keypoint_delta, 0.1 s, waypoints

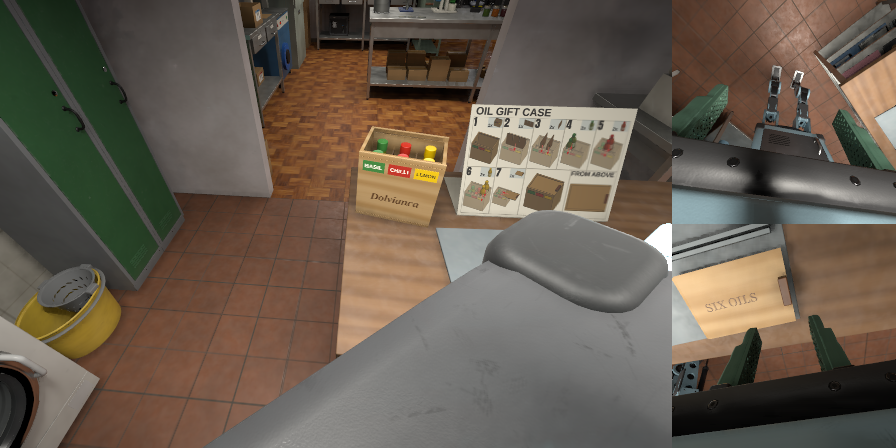R 723 392 313, 0 100 -1, 100 0 -5, 50. L -313 54 176, 0 100 0, 84 0 54, 110. Base. Head -33 44. Camera 1436, 0 70 72, 100 0 0

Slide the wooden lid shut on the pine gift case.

R500585500500501500500501500 L500500500500499500501499500 B500500500 E501499
